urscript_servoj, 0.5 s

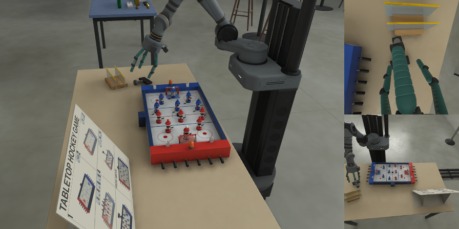R joints 44 -35 29 118 20 9 -92, 619 -169 74, 42 -2 -91, 76 -53 37, 100. Torso joints 709. Base. Camera 703 1269 739, -15 -82 -55, -98 17 1
servoj([0.7732, -0.6061, 0.5122, 2.0679, 0.3568, 0.1574, -1.5982])
rq_move(55)
set_torso([0.709])
set_base([0.000, 0.000, 0.0000])

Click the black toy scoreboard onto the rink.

servoj([1.3304, -1.2310, 0.5905, 2.1316, -0.1461, -0.3257, -0.7724])
